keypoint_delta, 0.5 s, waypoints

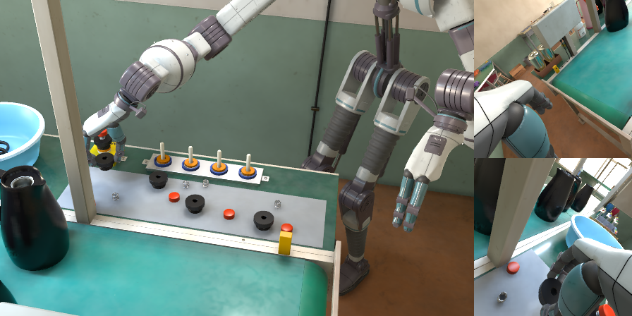R -348 901 1208, 0 100 -1, -99 0 -15, 46, tips 22 25 153, 34 91 155, 9 93 154. L 394 742 860, 0 100 0, 51 0 86, 119, tips 21 14 152, 30 -130 154, 6 -130 154. Base. Camera 992, 2 59 80, 100 -3 0

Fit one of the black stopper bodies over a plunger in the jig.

R631452577488499499515500502t501513498i499492499m500495498 L500500500500499499500499499m500500500 B500500500
